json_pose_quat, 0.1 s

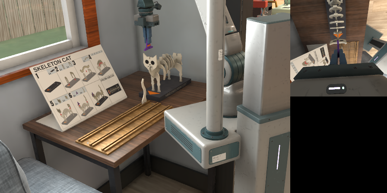R 554 112 1056, -1 0 -100, -86 -51 1, 5. Base. Camera -898 684 1430, 86 -32 -39, -37 -93 -7
{"arm": {"position": [0.554, 0.112, 1.056], "rotation": [0.002, 0.869, -0.495, -0.002], "gripper": 0.005}, "base": [0.000, 0.000, 0.000]}

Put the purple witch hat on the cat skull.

{"arm": {"position": [0.558, 0.107, 1.035], "rotation": [0.002, 0.869, -0.495, -0.001], "gripper": 0.000}}
